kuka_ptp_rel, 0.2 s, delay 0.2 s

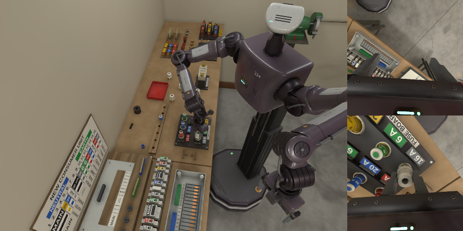R joints 65 34 -98 109 -75 -27 149, 342 -97 82, 0 0 -100, -24 97 0, 33. L joints -3 139 -3 97 -74 48 104, 403 481 470, 0 0 -100, 0 100 0, 110. Torso joints 924. Base. Camera 771 594 1249, -24 -59 -77, -90 43 -5

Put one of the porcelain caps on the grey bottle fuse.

R: PTP_REL {A1 0.01, A2 0.06, A3 -0.02, A4 0.04, A5 0.04, A6 0.00, A7 -0.03}
R: GRIP(47.8)
L: PTP_REL {A1 0.05, A2 0.01, A3 0.03, A4 0.07, A5 -0.02, A6 -0.01, A7 0.05}
